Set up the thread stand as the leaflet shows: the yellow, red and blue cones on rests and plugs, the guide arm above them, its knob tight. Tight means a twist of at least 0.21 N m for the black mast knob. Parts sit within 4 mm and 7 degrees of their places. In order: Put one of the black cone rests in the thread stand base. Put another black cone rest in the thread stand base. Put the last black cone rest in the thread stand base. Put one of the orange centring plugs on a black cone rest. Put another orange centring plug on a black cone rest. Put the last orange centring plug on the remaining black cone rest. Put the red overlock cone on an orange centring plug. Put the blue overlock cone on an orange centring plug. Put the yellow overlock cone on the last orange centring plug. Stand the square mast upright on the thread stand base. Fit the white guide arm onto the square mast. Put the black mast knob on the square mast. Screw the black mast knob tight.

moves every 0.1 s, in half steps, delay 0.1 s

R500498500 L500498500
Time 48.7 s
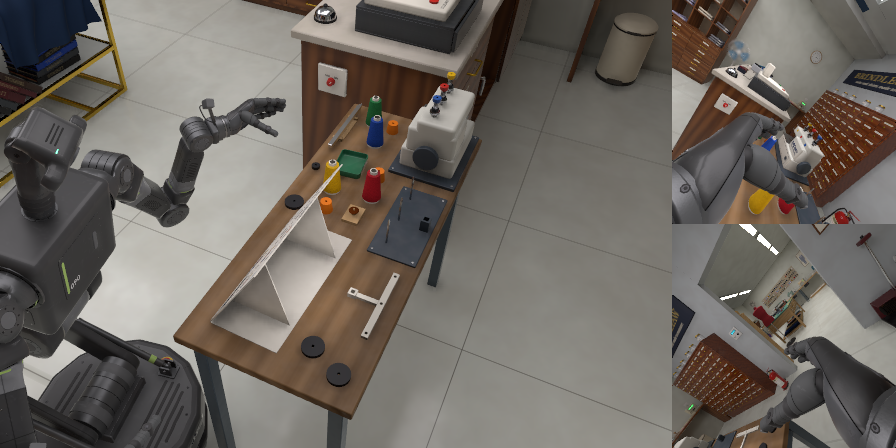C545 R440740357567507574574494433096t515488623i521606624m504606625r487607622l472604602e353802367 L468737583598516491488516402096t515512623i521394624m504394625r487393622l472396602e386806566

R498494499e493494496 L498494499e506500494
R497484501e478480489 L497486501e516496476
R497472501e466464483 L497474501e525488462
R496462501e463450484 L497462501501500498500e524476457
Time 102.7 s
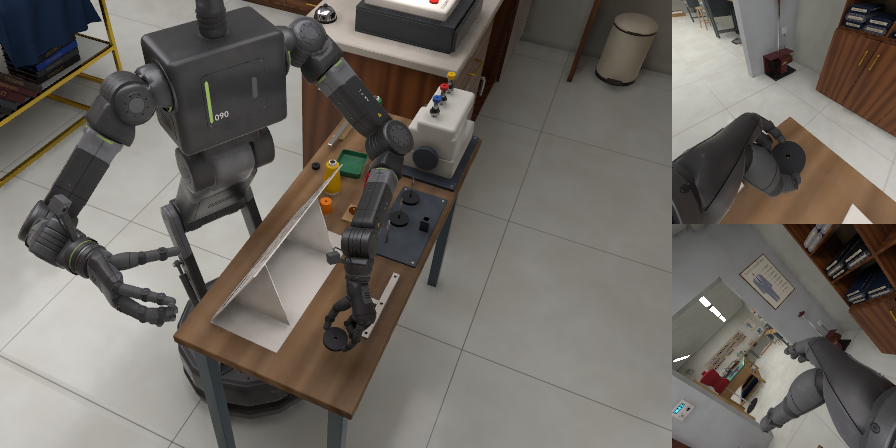C545 R438688403599507513513494401096t515488623i521606624m504606625r487607622l472604602e352734474 L511786442448580471437487577034t516487624i515421625m506455563r490458556l478458551e541732551

L571448481507460498500e505480485
L568448484504462495500
L566448490500462494500
L559454492498466493500
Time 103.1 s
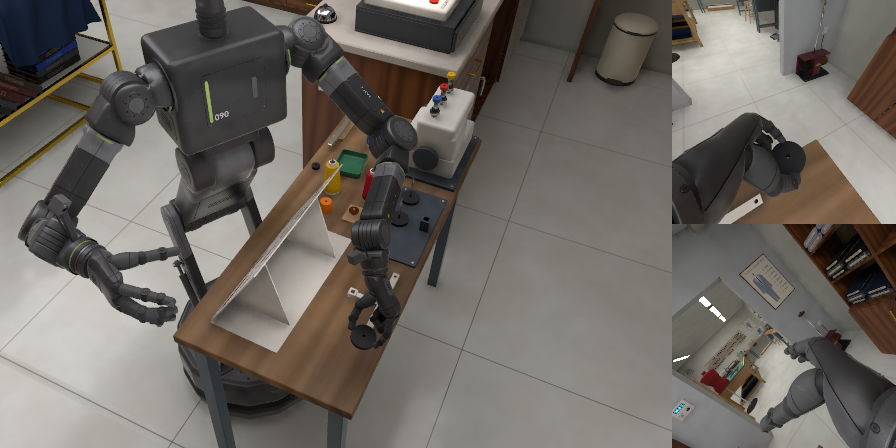C545 R438688403599507513513494401096t515488623i521606624m504606625r487607622l472604602e352734474 L526776437458582462419485556034t516487624i515421625m506455563r490457556l478458551e542727548

L549464497498474493500
L534474498498482493500
L518486502
hold
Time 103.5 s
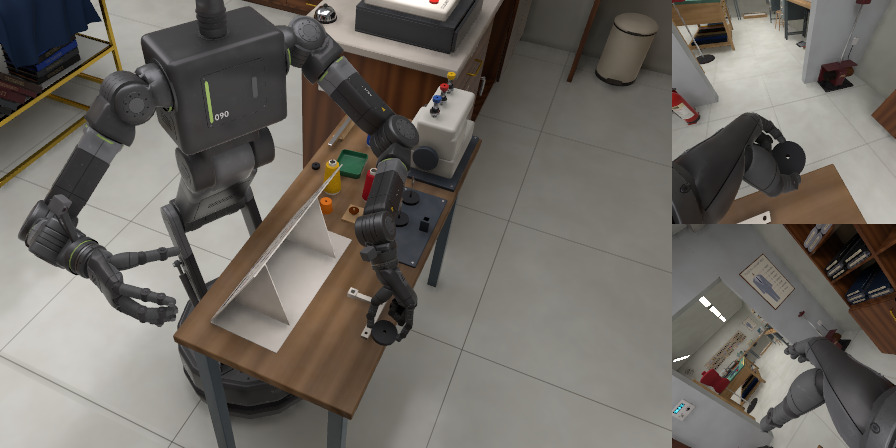C545 R438688403599507513513494401096t515488623i521606624m504606625r487607622l472604602e352734474 L535770436470584454409490541034t516487624i515421625m506455563r490457556l478458551e543725547

hold
hold
B499500501
B493503504
B482507510
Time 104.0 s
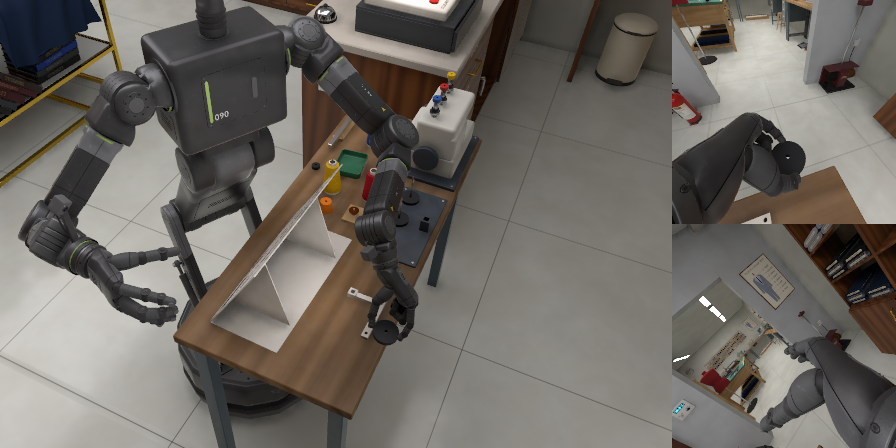C545 R438688403599507513514494401096t515488623i521606624m504606625r487607622l472604602e352734474 L535770436470584454409490541034t516487624i515421625m506455563r490457556l478458551e543725547

B470511516
B459514522
B450517526
B442520530
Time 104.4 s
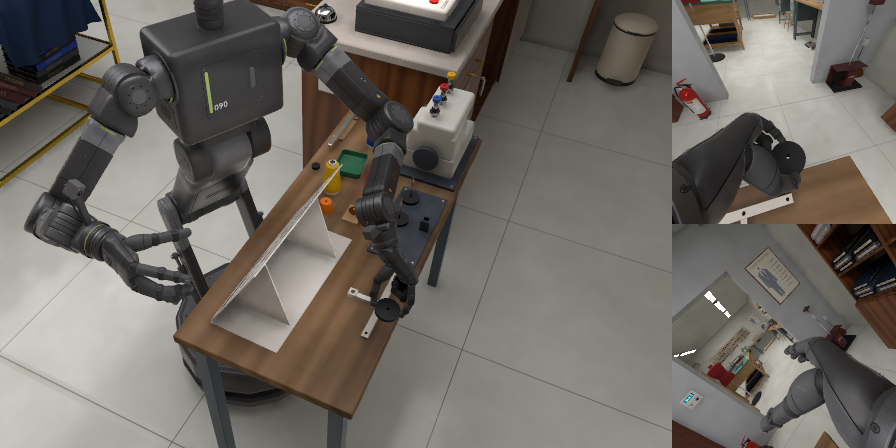C545 R442688417598507518519494402096t515488623i521606624m504606625r487607622l472604602e352734482 L537770455472584453407490537034t516487624i515421625m506455563r490457556l478458551e541725563

B439521533
B437522534
B437521534
B439521533
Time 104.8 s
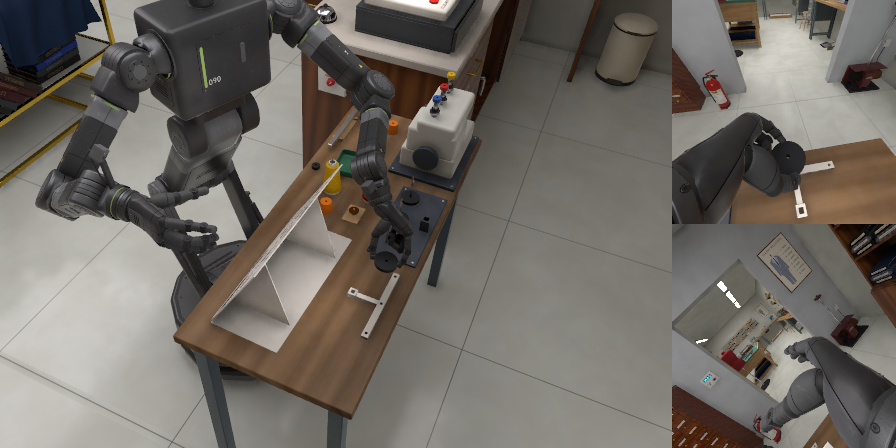C545 R448688448596507528529494404096t515488623i521606624m504606625r487607622l472604602e351734504 L538770496477583450404490527034t516487624i515421625m506455563r490457556l478458551e529725606

B443519531
B451517526
B459514522
B469511517
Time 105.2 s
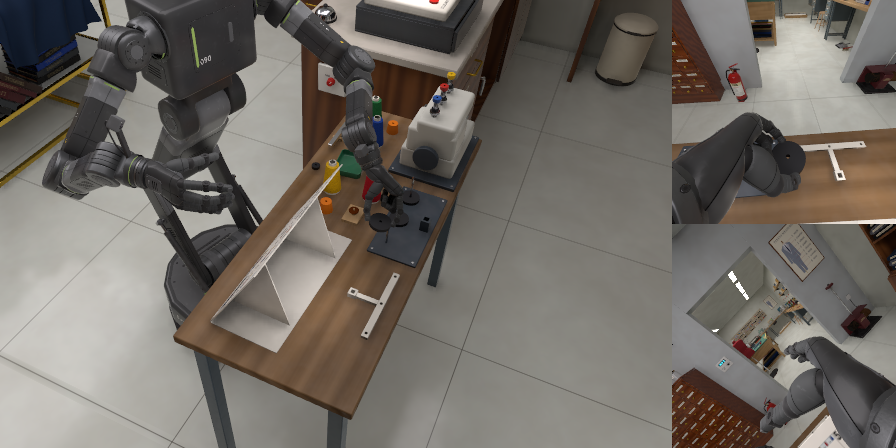C545 R449687469593507535536493407096t515488623i521606624m504606625r487607622l472604602e350734516 L536769523481583448402490520034t516487624i515421625m506455563r490457556l478458551e520725629

B481507510
hold
L504504495
hold
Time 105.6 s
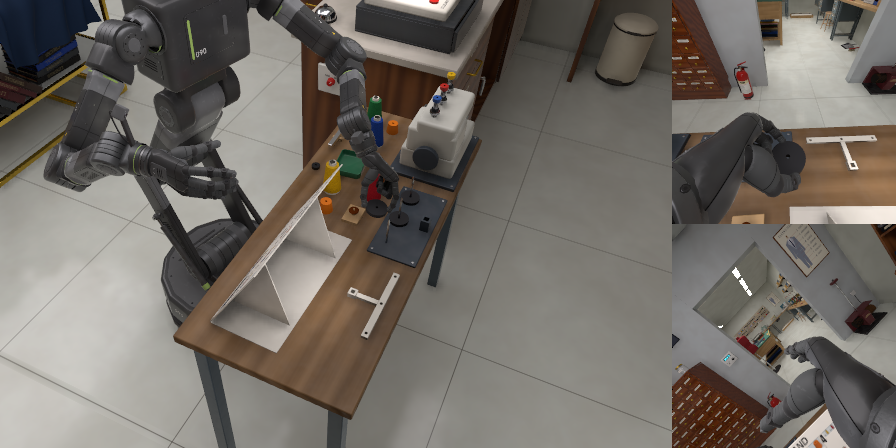C545 R450688476592507538538494408096t515488623i521606624m504606625r487607622l472604602e349734522 L535770532482583448402490517034t516487624i515421625m506455563r490457556l478458551e515725641

hold
hold
hold
hold
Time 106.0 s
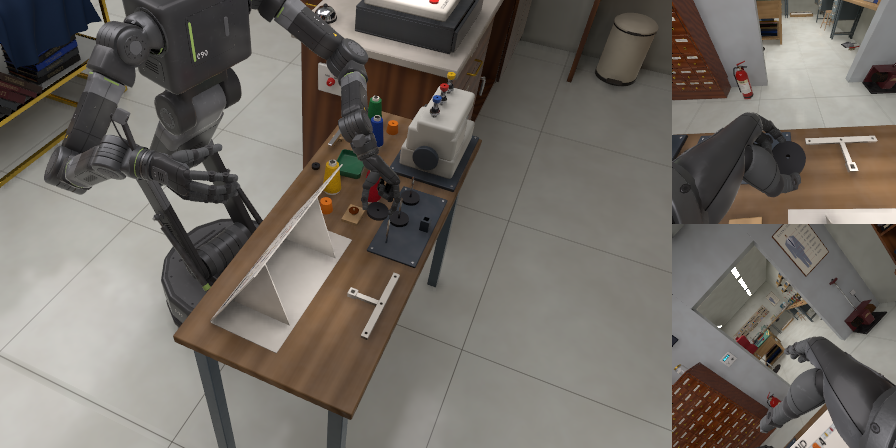C545 R450688476592507538538494408096t515488623i521606624m504606625r487607622l472604602e349734522 L536770532482584448402490517034t516487624i515421625m506455563r490457556l478458551e515725641

hold
hold
hold
L503496505500498500500
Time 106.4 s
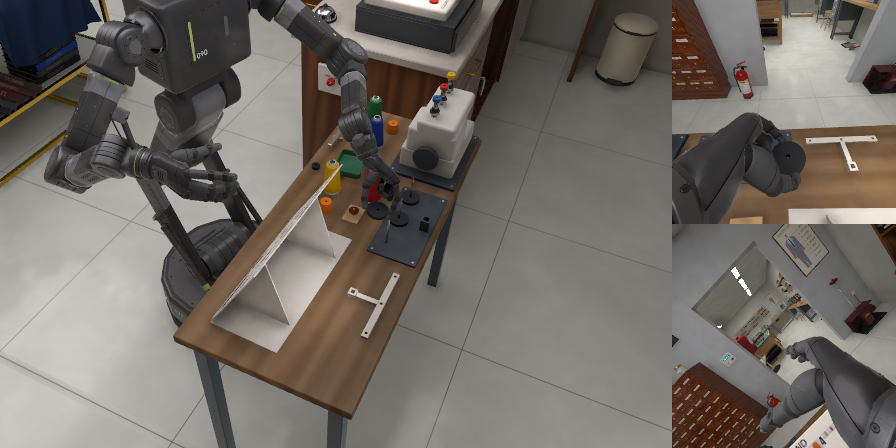C545 R450688475592507538538494408096t515488623i521606624m504606625r487607622l472604602e349734522 L536770532482584448402490517034t516487624i515421625m506455563r490457556l478458551e515725641

L519492512497492495500
L536492518496484492500
L539508521495480490500
L533528521495478490500
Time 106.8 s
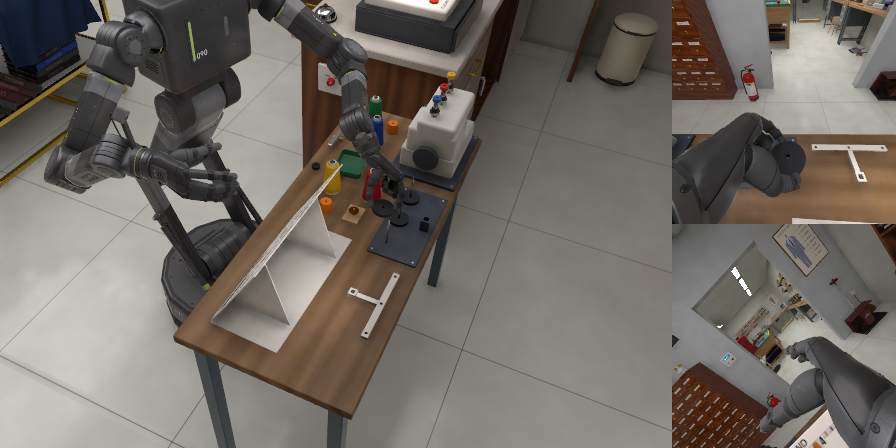C545 R450688476592507538538494408096t515488623i521606624m504606625r487607622l472604602e349734522 L542770534491583445400494508034t516487624i515421625m506455563r490457556l478458551e515726642

L518544516495482490500
L507542511494486492500
L500526506496492494500
hold
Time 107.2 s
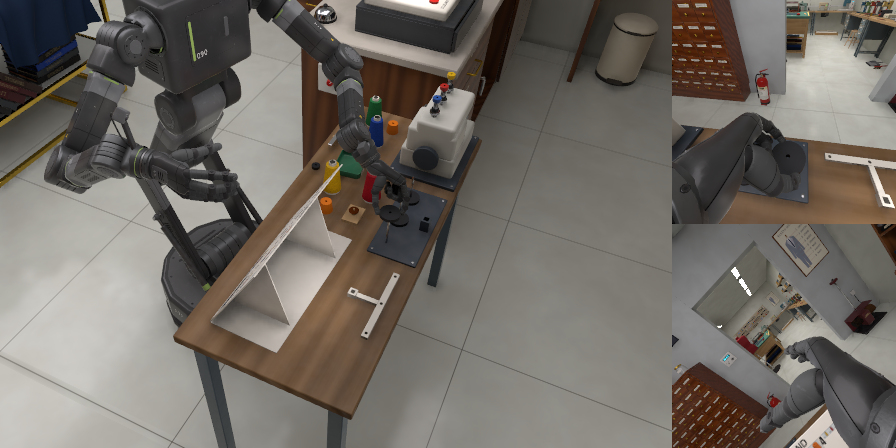C545 R450688475592507538538494408096t515488623i521606624m504606625r487607622l472604602e349734522 L544778536500582442400500499034t516487624i515421625m506455563r490457556l478458551e512731642

L501498503500498500500
hold
hold
L499500502
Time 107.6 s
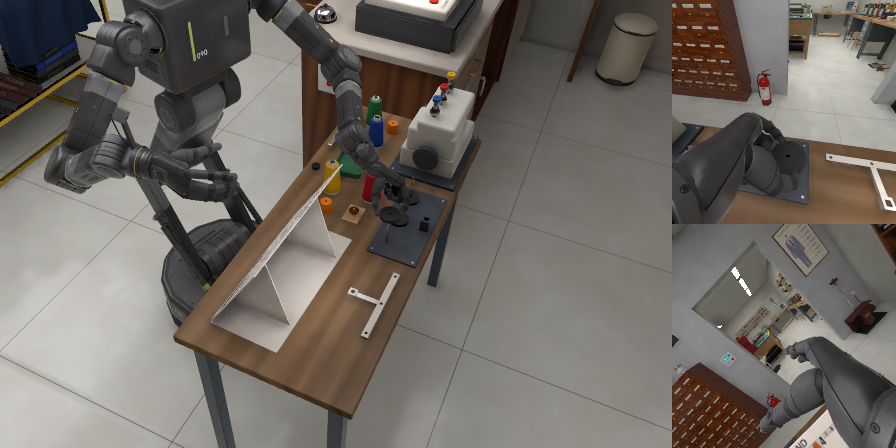C545 R450688476592507538538494408096t515488623i521606624m504606625r487607622l472604602e349734522 L545778536501581442400500497034t516487624i515421625m506455563r490457556l478458551e511732642

L499504502
L499508504
L499508504
L499508502
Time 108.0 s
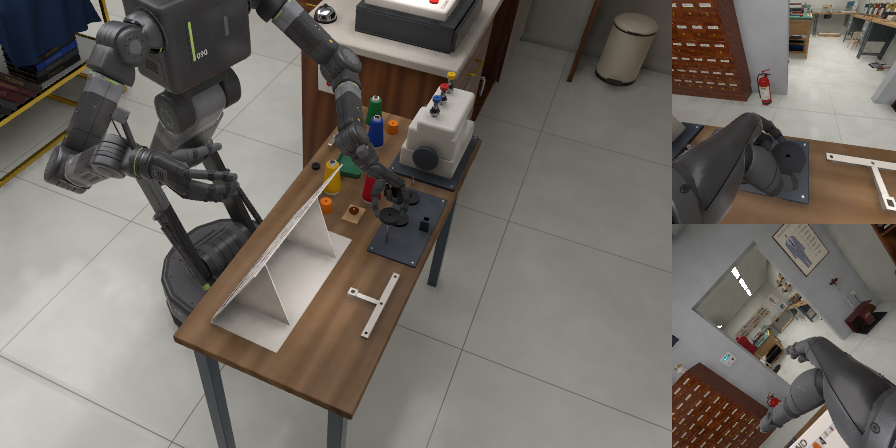C545 R450688475592507538538494408096t515488623i521606624m504606625r487607622l472604602e349734522 L545779536501582442400500497034t516487624i515421625m506455563r490457556l478458551e511732642

L499508502
L499508502e501498498
L499508502
L501506503
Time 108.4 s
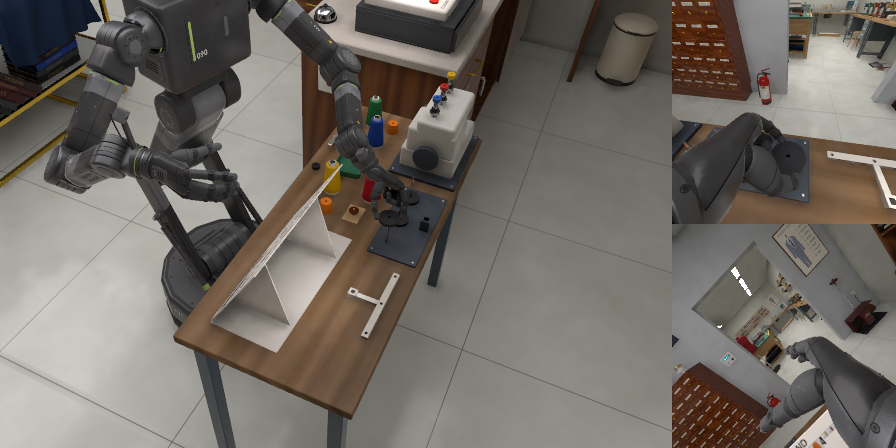C545 R450688475592507538538494408096t515488623i521606624m504606625r487607622l472604602e349734522 L545782536501581442400500497034t516487624i515421625m506455563r490457556l478458551e510732642

L499508502
L499506502
hold
hold
